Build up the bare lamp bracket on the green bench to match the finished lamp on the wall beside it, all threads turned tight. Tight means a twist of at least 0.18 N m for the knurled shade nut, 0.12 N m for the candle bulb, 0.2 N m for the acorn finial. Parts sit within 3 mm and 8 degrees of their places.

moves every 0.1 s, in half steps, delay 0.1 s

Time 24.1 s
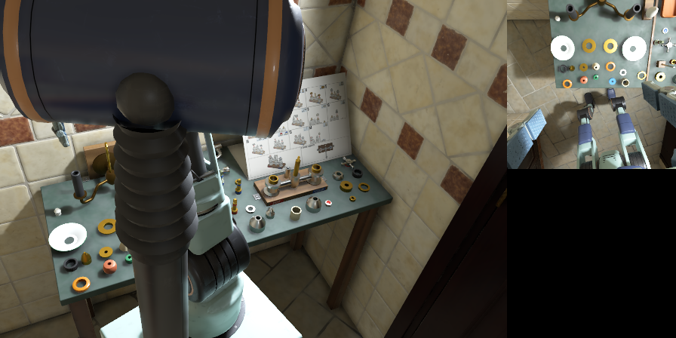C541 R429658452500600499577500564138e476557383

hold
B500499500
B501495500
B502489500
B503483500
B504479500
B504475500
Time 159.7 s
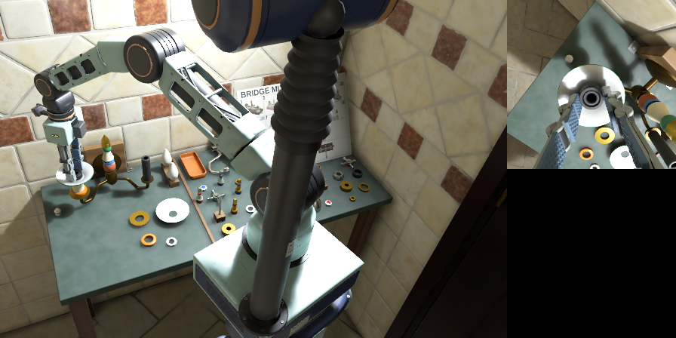C541 R396720486500600499536501593035e462606449

R500502500500616500500
R500502500500616500500
R500502500500616500500
R500502500500618500500
R500502500500616500500
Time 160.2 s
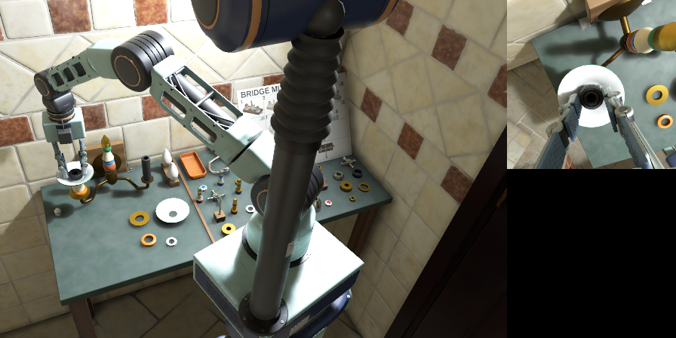C541 R396720486500600499599500513035e458607442

R500502500500616500500
R500502500500618500500
R500502500500618500500
R500502500500616500500
R500502500498616499500
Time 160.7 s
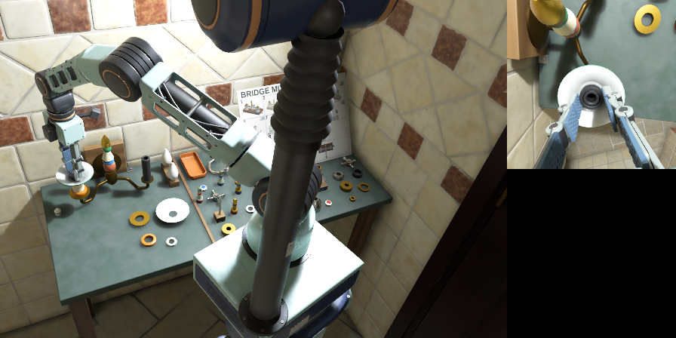C541 R396720486500600499557500418035e454608435

R500502500498616499500
R500502500499618497500
R500502500499612497500
R500502500500596500500
R500502500500574500500
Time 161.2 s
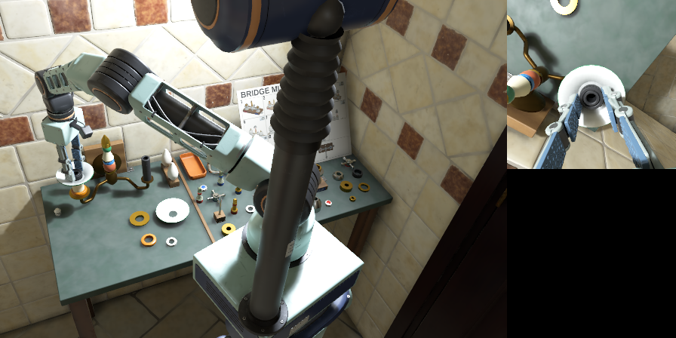C541 R395720486500600499457499410035e451611430

R500500500500542500500
hold
R500500500500502500500
hold
hold
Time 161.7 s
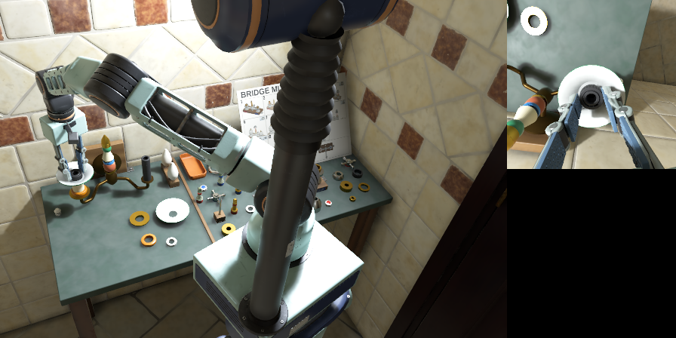C541 R395720486500600499434499425035e450612429

R500500500500502500510
R500500500500500500507
R500500500500476500500
R500500500500444500500
R499500502500414500500
R500500500500394500500
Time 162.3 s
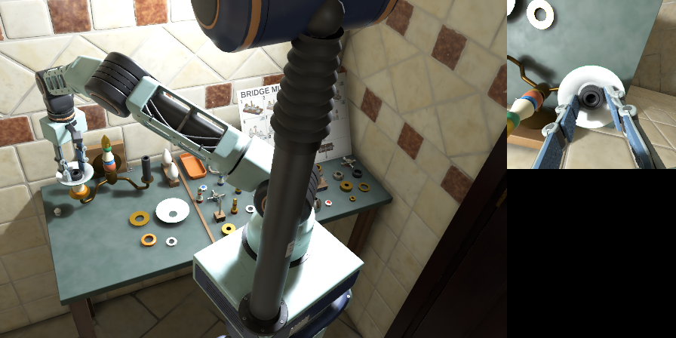C541 R395720486500600499457499410042e451611431

R500500500500386500500
R500500500500384500500
R500500500502384501500
R500500500500384500500
R500498500500384500500
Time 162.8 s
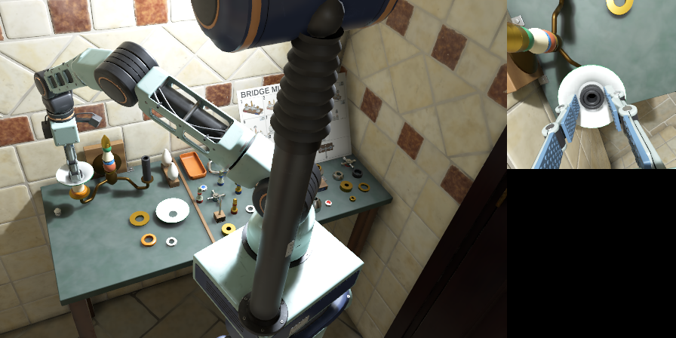C541 R396720486500600500559500419042e455608437

R501500503500384500500
R501500498500384500500
R501500498500384500500
R500500500500384500500
R499500502500382500500
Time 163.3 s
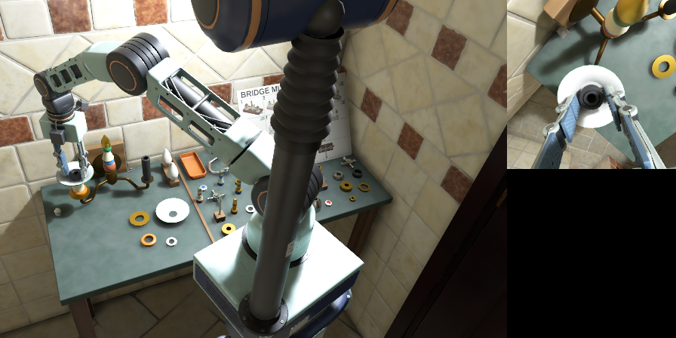C541 R396720486500600500599500514042e459606444

R500500500500384500500
R500500500500386500500
R500500500500386500500
R500500500500384500500
R500500500500384500500
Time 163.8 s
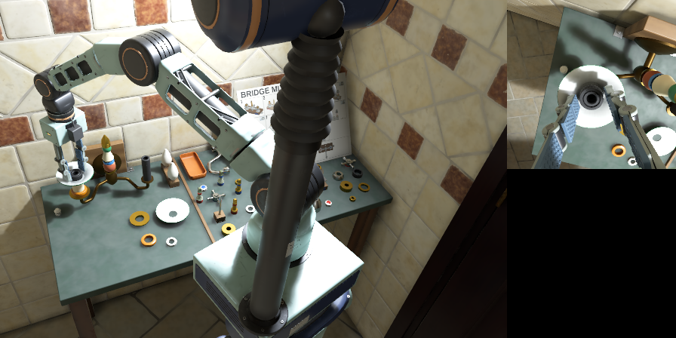C541 R396720486500600500534500594042e463606450

R500500500500384500500
R500500500500384500500
R500500500500384500500
R500500500500384500500
R500500500500382500500
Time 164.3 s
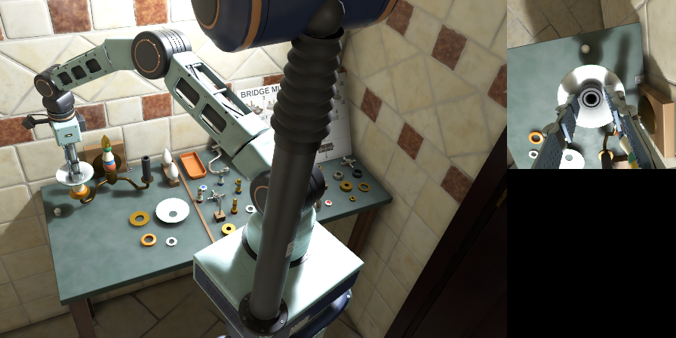C541 R396720486500600499433500574042e467608457

R500500500500384500500
R500500500500384500500
R500500500500384500500
R500502500500384500500
R500502500502384501500
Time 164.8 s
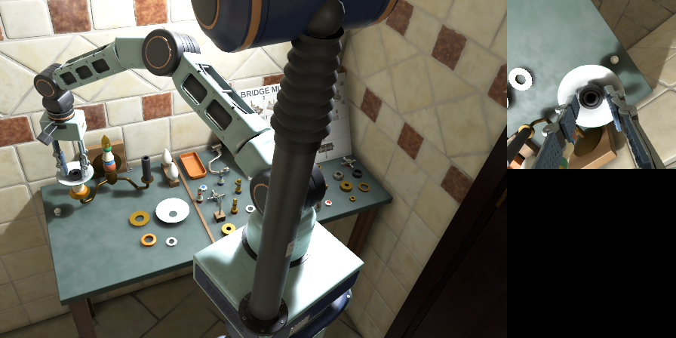C541 R396720486501600499403500475042e471612463

R500500500502388501500
R501500498500404500500
R500500500498424499485
R500500500500456500500
hold
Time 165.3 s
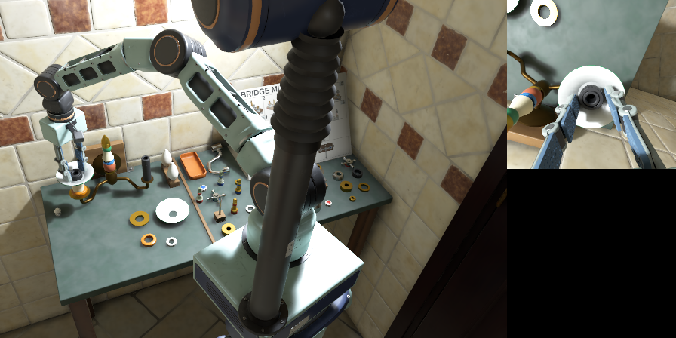C541 R396720486501600499457500410042e473614466

R500500500500522500500
R499500502500554500500
R500500500500582500500e493492492
R500500500500602500500
R500500500500610500500
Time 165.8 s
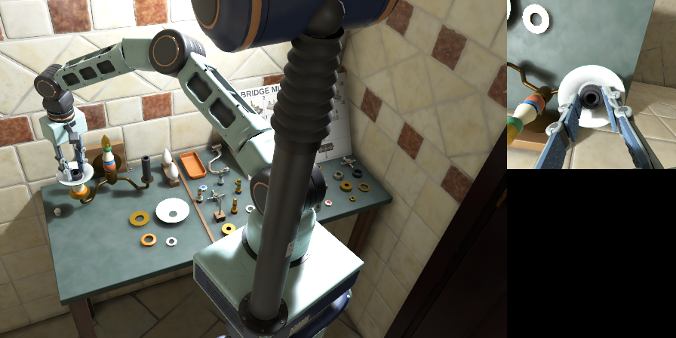C541 R396720486500600500423500436034e472612464

R500500500500612500500
R500500500500612500504
R500500500500610500500
R500500500500610500500
R500500500500612500500
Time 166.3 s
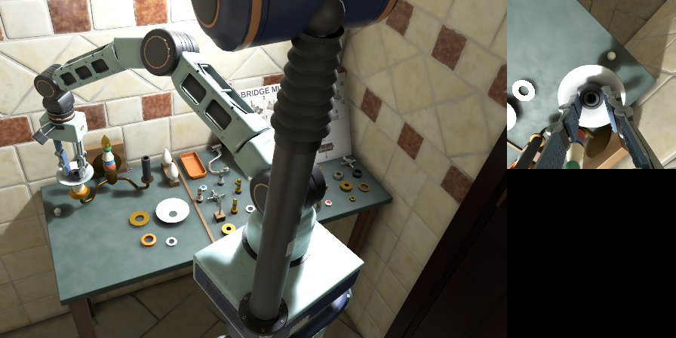C541 R396720486500600499406500534034e468609459

R500500500500610500500
R500500500500610500500
R500500500500610500500
R498500499498610499500
R500500500498610499500
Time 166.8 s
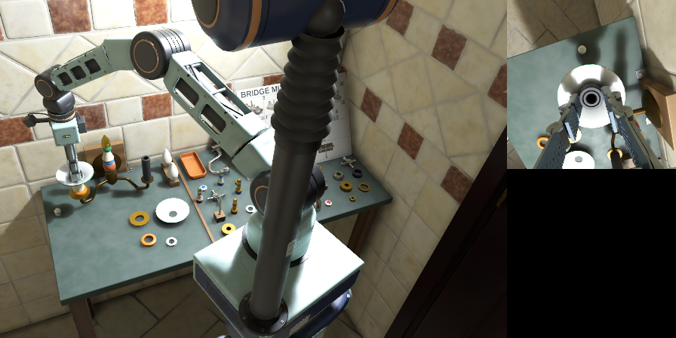C541 R396720486500600500481500598034e465607453

R500500500500610500500
R500500500500612500500
R500500500500610500500
R500500500500612500500
R500500500500612500500
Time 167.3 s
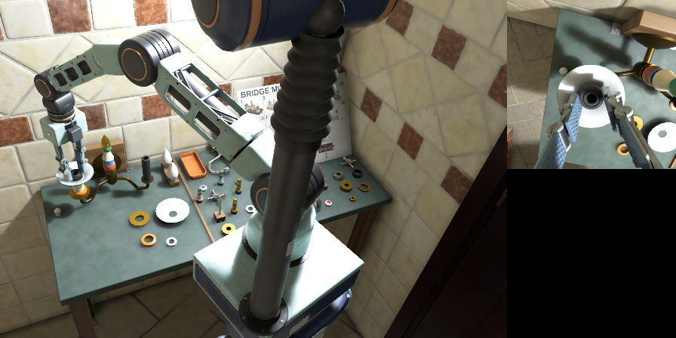C541 R396720486500600500575500567034e460606446

R499500502500612500500
R500502500500612500500
R500502500500610500500
R500502500500610500500
R500502500500612500500
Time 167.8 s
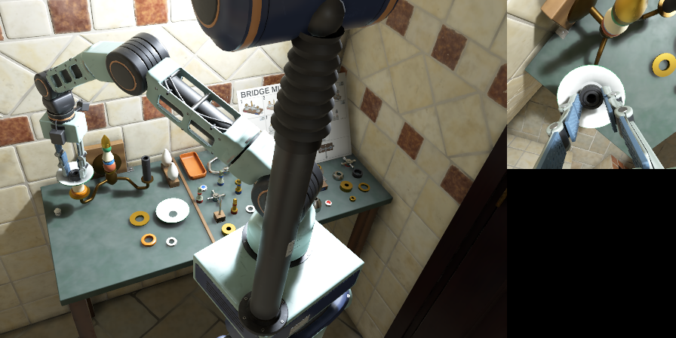C541 R396720486500600499595500470034e456607440

R500502500500612500500
R500502500500612500500
R500502500498608499500
R500502500498598499500
R500500500498588499500
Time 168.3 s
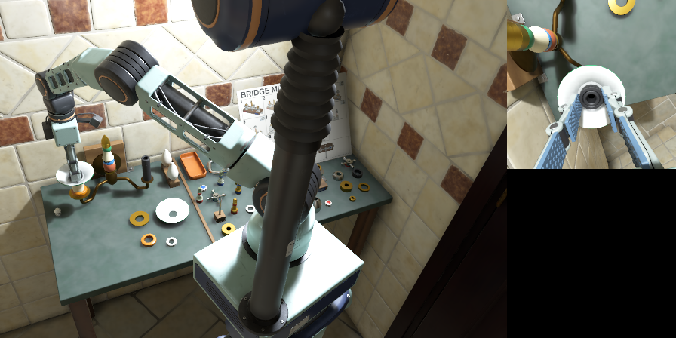C541 R395720486500600499524499403034e453609434

R500500500501576498500
R500500500500566500500
R500500500500554500500
R500500500500542500500
R500500500500524500500
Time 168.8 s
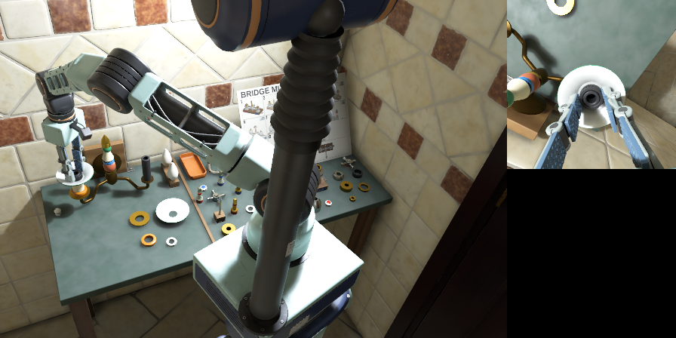C541 R395720486500600500462500407034e451611431

hold
hold
R500500500500502500510
hold
hold
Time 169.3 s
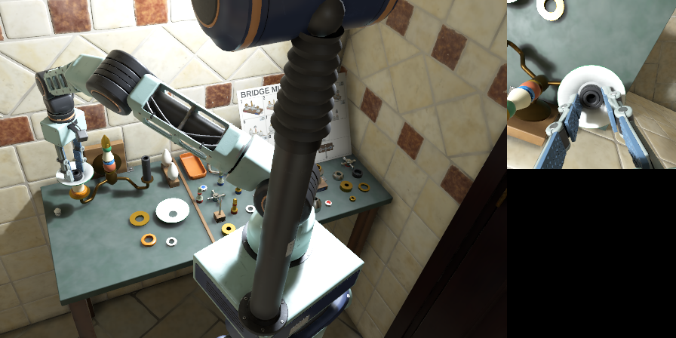C541 R395720486500600500457500410037e451611431

hold
R500498500
R500482500
R500460500500496500500
R502432501500474500500
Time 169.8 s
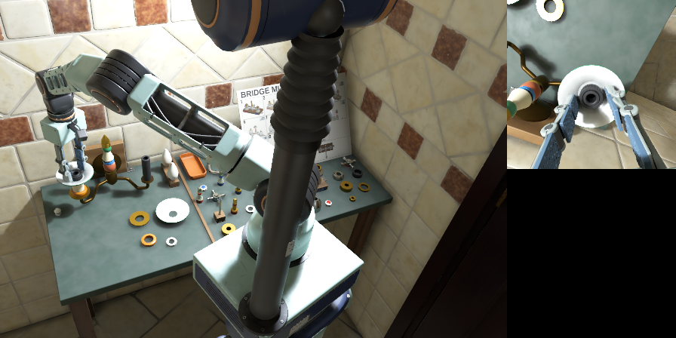C541 R395718486500600500457500410044e452608430

R507414504500448500500
R527414513500436500500
R548426525499432497500
R577450539499426497500
R597474551500420500500
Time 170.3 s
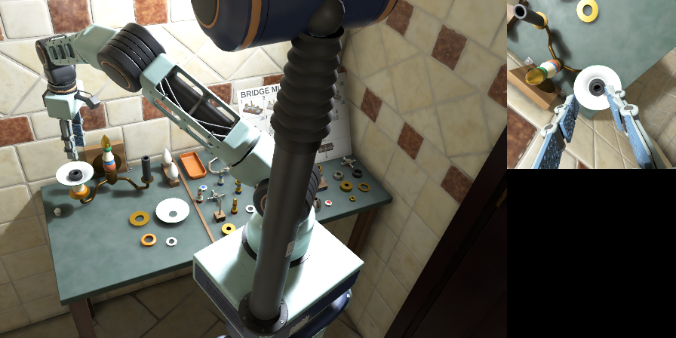C541 R403697490500600500507500400044e461593433

R612490557500414500500
R616500559500412500500
R616506559498410499500
R616508559499412497500
R613512560501412498500
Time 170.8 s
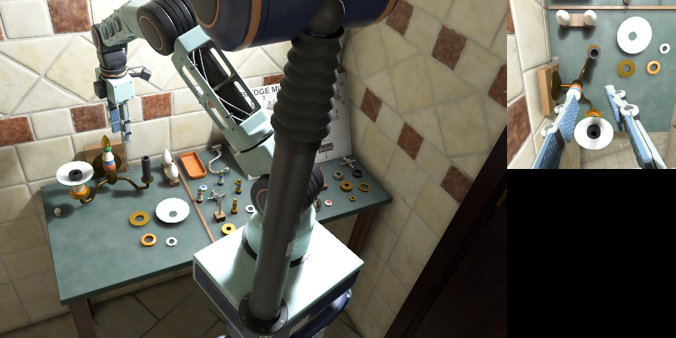C541 R433696506500600499577500436044e479582445

R606518556500414500500
R592540548500420500500
R571562536500426500500
R542584519501426498500
R519598511501428498500
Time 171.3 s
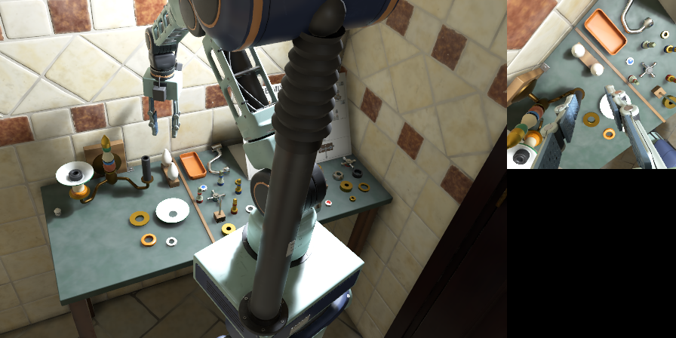C541 R457707518500600499600500506044e490585458

R505590503500438500500
R502576501502448501500
R500552500502466501500
R498534499500482500500
R498516499500492500500
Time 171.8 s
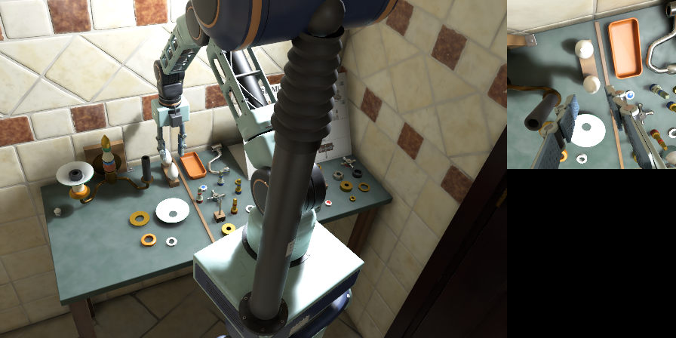C541 R459727519500600499586500551044e490595467

hold
hold
hold
R502514501
R502528501
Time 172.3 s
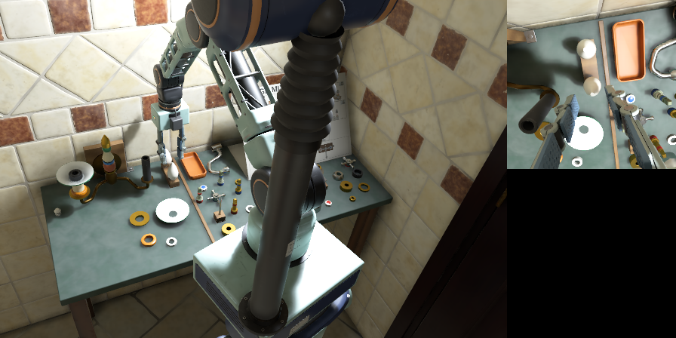C541 R459729519500600499585500552044e490595468

R502544501
R500552500
R501554498
R500548500
R500536500
